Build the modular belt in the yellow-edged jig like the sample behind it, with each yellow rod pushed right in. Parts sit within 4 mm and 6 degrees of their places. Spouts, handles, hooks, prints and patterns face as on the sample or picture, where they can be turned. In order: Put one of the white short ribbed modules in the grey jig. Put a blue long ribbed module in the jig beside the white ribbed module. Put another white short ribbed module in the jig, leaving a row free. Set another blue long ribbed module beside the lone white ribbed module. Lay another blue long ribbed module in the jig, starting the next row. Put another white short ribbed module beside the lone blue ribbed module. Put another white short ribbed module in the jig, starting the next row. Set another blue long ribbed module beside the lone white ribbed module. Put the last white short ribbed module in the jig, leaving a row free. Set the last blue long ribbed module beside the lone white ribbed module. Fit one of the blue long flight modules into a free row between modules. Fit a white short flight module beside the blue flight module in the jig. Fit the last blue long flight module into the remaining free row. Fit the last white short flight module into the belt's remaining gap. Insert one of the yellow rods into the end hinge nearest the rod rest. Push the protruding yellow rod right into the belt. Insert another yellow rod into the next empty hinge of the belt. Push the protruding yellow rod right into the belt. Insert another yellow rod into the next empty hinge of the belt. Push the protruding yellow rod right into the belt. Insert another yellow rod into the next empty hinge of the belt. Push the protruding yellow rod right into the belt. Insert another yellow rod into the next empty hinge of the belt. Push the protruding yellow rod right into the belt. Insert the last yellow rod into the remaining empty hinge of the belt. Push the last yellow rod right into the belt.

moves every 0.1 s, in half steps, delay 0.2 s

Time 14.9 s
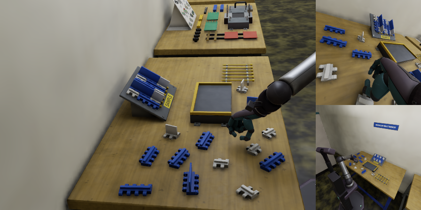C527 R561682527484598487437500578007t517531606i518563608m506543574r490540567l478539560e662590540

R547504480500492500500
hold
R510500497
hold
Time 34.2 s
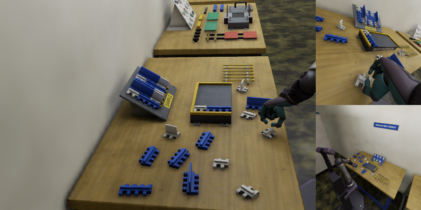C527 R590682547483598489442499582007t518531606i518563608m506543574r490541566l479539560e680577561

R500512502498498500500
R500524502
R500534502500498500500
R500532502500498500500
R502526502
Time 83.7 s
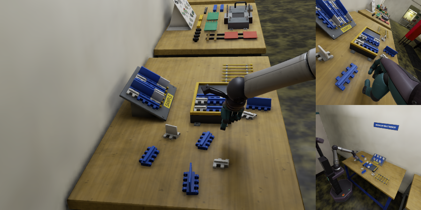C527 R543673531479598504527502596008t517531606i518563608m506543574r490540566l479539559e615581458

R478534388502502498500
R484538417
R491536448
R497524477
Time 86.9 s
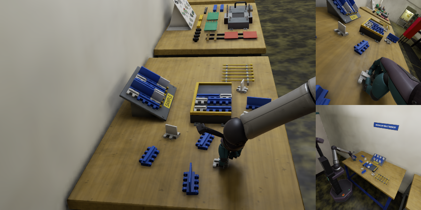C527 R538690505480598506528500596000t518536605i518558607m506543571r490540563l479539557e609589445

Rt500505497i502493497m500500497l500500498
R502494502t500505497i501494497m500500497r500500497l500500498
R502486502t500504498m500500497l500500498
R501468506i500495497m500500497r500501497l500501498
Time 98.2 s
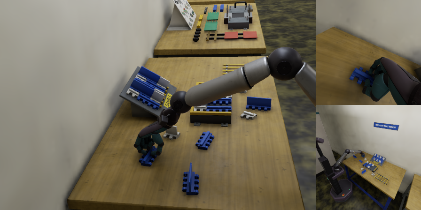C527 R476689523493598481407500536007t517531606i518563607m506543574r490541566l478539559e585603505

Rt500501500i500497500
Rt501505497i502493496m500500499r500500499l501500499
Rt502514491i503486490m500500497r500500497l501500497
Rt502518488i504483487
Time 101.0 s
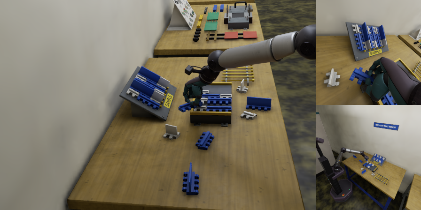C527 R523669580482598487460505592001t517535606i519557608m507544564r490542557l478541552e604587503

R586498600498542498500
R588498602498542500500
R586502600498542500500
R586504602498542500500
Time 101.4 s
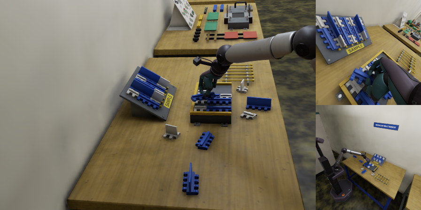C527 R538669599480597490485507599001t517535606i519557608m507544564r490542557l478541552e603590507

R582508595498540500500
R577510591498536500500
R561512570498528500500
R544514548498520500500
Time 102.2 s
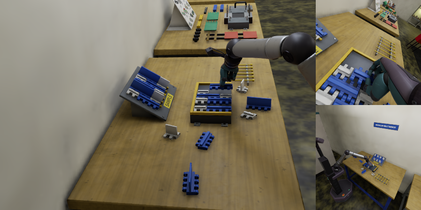C527 R557673623477597495519509598001t517535606i519557608m507544564r490542557l478541552e599597518

hold
hold
hold
R501498496
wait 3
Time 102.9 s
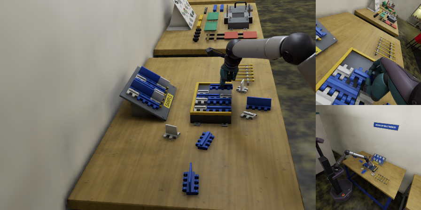C527 R557673623477597496519509598001t517535606i519557608m507544564r490542557l478541552e599597518

R501506496500502500500
R499516494500506500500
R499520494
R501518496
R498510498
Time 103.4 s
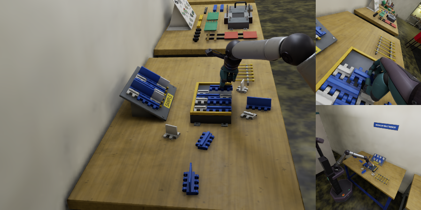C527 R557675622477597496521509597001t517535606i519557608m507544564r490542557l478541552e598598518

R496504499
R496502499
R498504500
R500506498
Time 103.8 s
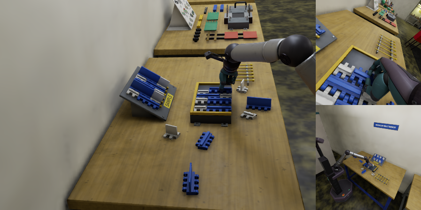C527 R556677622477597496522509597001t517535606i519557608m507544564r490542557l478541552e597599518

R502508498
R501506494t501503499
R501506490
hold
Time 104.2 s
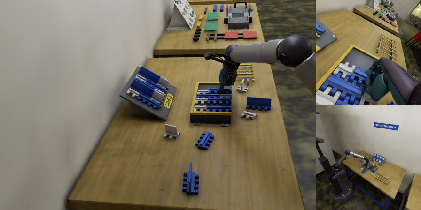C527 R556678622477597496522509597001t517535606i519557608m507544564r490542557l478541552e597599518

hold
hold
Ri500497499
Rt500501500i500499500
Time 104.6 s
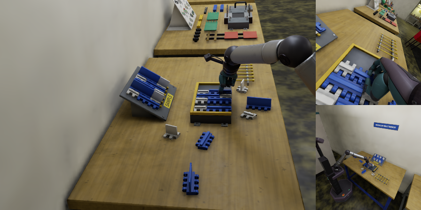C527 R556679621477597496522509597001t518535606i519557608m507544564r490542557l478541552e597599518

Rt500499500i500501500
Rt500496500i500503500
Rt500495501i500504499
Rt500497500i500504500
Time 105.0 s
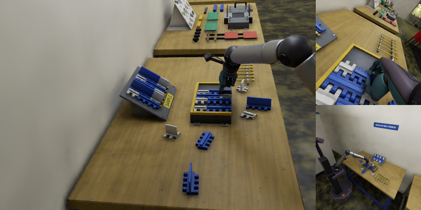C527 R556679621477597496522509597003t518533606i519558608m507544564r490542557l478541552e597599518

Rm500499505r500499502l500499502
Rt500501499m500500506r500497504l500498505
Rt500501500m500500506r500498506
R502496498i499501500m500500505
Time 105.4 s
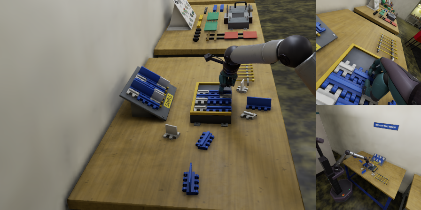C527 R556679621477597496522509597008t518530606i519562608m507544567r490542558l478540553e597599518

R502492498m500500504r500500504l500501503
R502482496l501500502
R507472489500504500500r500500502
R523470461502516500500r500500502l501500501
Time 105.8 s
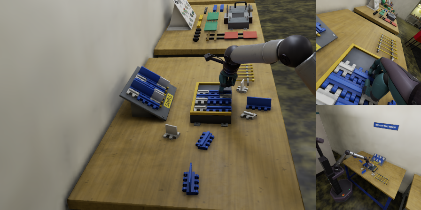C527 R556678621477597496522509597008t518531607i518563608m507544573r490540564l478540558e597599518

R543474429504528499500l500500501
R557482402506538497500
R566488392506544497500
R569498388506546497500e498470389
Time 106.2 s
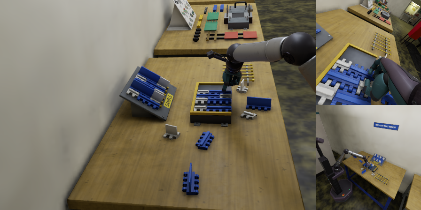C527 R562673612478597501535507593008t518531607i518563608m507544574r490540566l479539559e597593506

R569510390505546495500e499480395
R564526395505542495500
R558540407505538495500
R543546431502528496500
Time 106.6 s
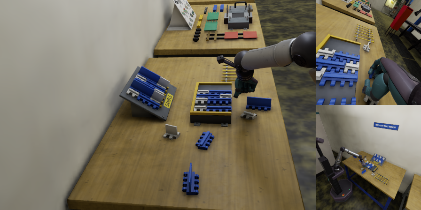C527 R574674593481598511559503581008t518531607i518563608m507544574r490540566l479539560e597588487

R527542459501518496500
R512528483
R505512495
hold
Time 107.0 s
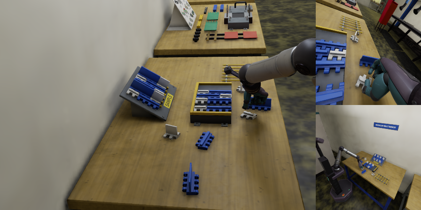C527 R579682584485598514569500572008t518531607i518563608m507544574r490540566l479539560e594590480

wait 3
R502500500
R502500502
hold
hold
R502500500
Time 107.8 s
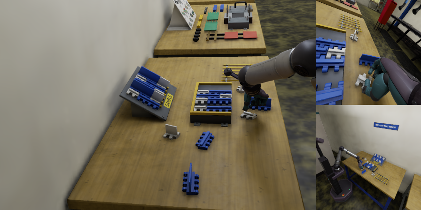C527 R580682584485598514569500572008t518531607i518563608m507544574r490540566l479539560e593591480

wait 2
R502512498
R502524498
R502534498
R500532498
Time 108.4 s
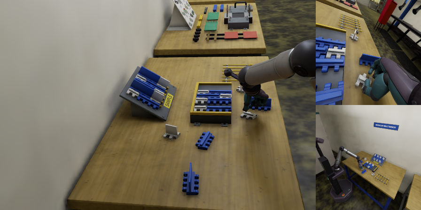C527 R580684584485598514569500572008t518531607i518563608m507544574r490540566l479539560e592591480

R502526498
R502516500
R502508500
hold
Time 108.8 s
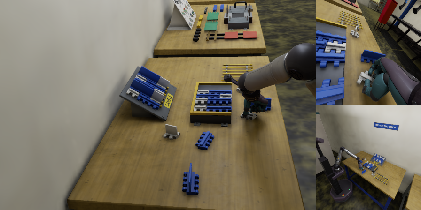C527 R580689583485598514569500572008t518531607i518563608m507544574r490540566l479539560e590593481

hold
Rt500505500i501495500
hold
Ri500499500
Rt500503498i501495497r500500499
Rt501512493i502487492m500500498r500500497l500500498
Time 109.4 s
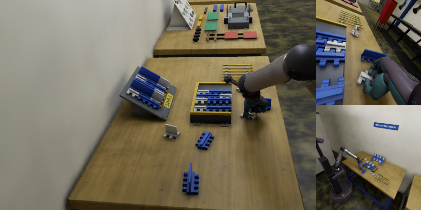C527 R580689583485598514569500572005t518533607i518562609m507544574r490540566l479539560e590594481

Rt502520487i504479486m500500497l501500497
Rt502521487i504481487m500500497r500500497
Ri504481488m500500497r500500497l501501497
Rt502519488m500500497r500500497
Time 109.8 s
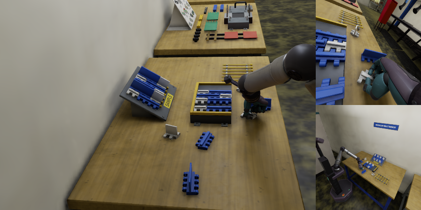C527 R580690583485598514569500572000t518536605i519559607m507544571r491540563l479539557e590594481

Rt502518488i503482488m500500497r500500497l500500498
Rt502516489i503483489m500500497r500500497l500500498
R502492500t502514491i503485491m500500497l500500498
R502484500t501513492i502486492m500500497r499501497l500501498
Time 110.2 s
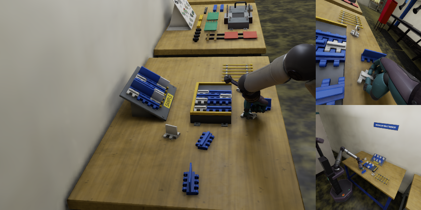C527 R580689583485598514569500572000t518537606i519559607m507544568r491540560l479540554e590594481

R499466504t501512492i503487492m500500497l500501498
R497450508502498500500t500511493i502488493
R490434519502494500500t500510493i502489493m500501498r500501499
R482428532500490500500t500509494i502489494r500502499l500501499
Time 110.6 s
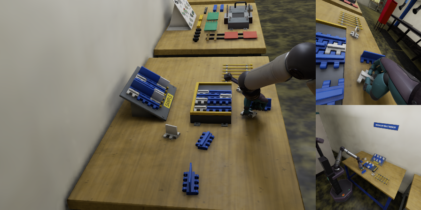C527 R579685584485598514569500572000t519537606i518559607m507544564r490541557l478541552e592592480

R467428556500484500500i502490494
R454438577500480500500t500509495
R444458594502476500500r500501499
R439476601502474500500
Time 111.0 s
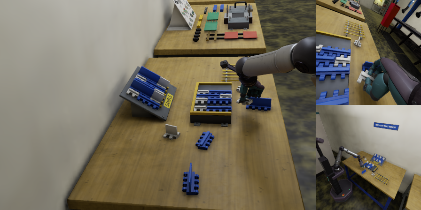C527 R574672592484598513563500578000t518536606i518558607m507545563r490542556l478542551e595590485

R438490605502472500500
R436496605502470500500
R436498605502470500500
R436500605504470502500
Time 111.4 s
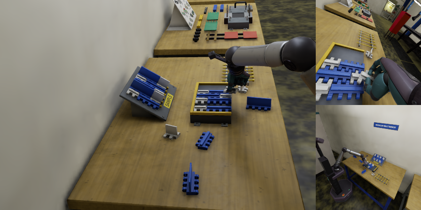C527 R562669610483598511549499587000t518536606i518558607m507545563r490543556l478542551e592595500

R436500605504472502500
R436502605504472502500
R437506599502472500500
R444512590502474500500
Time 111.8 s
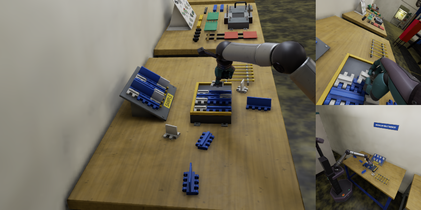C527 R551670629481598509533498594000t518536606i518558607m507545563r490543556l478542551e591605518

R457516569502480502500
R472518545502486502500
R485512522
hold
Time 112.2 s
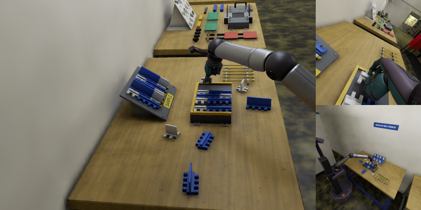C527 R542672642480598507520498598000t518536606i518558607m507545563r490543556l478542551e592618533

hold
hold
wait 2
R501498496
R501496494
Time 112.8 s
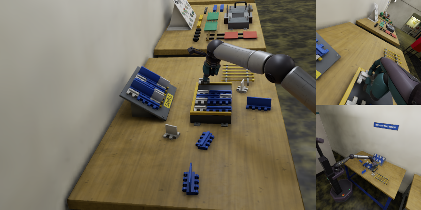C527 R541673644480598507519497598000t518536606i518558607m507545563r490543556l478542551e592619534

hold
hold
R502498498
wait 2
R501506496
R501514494500502500500
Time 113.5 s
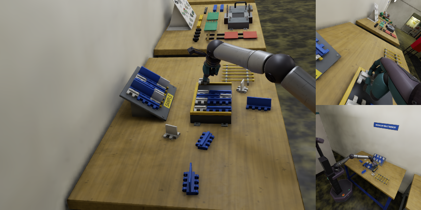C527 R541673643480598507519497598000t518536606i518558607m507545563r490543556l478542551e592619534

R501520494
R502520496
R502518498
R500516498
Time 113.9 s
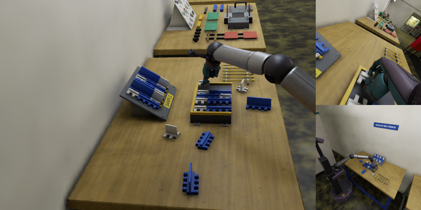C527 R541676643480598507520497598000t518536606i518558607m507545563r490543556l478542551e591619533

R502512500
R502508502
R504504502
hold
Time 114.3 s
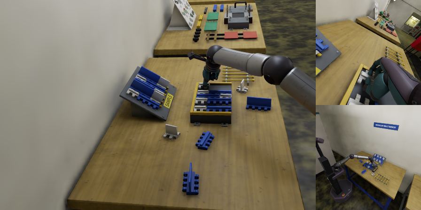C527 R541679643480598507520497598000t518536606i518558607m507545563r490543556l478542551e590620534

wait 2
Rt500504498i501495497
Rt501500500i500499500
R502496498t500498500i500502500
Rt500496501i500504500
Rt500497500
hold
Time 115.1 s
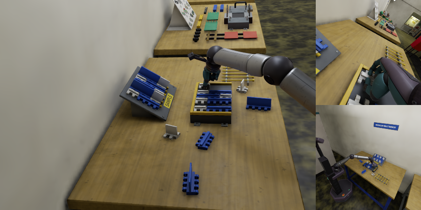C527 R541679643480598507520497598003t518535606i518559608m507545563r490543556l478542551e590621534

Rt500499500m500499505r500498504l501498502
Rt499499500i499501500m500499506r500499503l500499503
R500496498m500500506r500498507l501498506
Rm500500506r500499504l500499504
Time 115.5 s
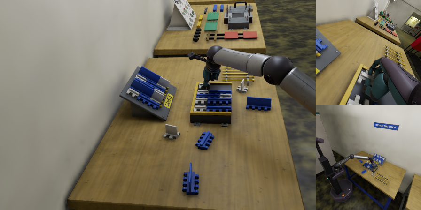C527 R541679643480598507520497598006t518532606i518562607m507544565r490542557l479541552e590621534

R501488496m500500505
R501478492500498500500m500499504r500500502l500500502
R498468469500488500500r500500502
R494472435500476500500
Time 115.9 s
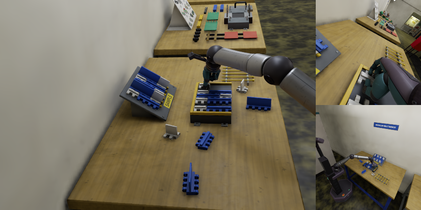C527 R541679643480598507520497598007t517532606i518563608m507544572r490540562l478540557e591620534

R489478400500464500500r500500502l500500502
R487486381500456500500r500500502
R486490375498454500500
R486494375498452500500
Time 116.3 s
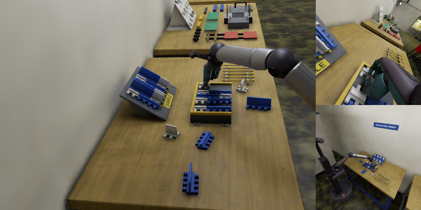C527 R540674632479598504505497600007t517532606i518563608m507543574r490540565l478540559e594605523

R484496375498452500500
R486498375498452500500
R486498375498454500500
R486498377498454500500
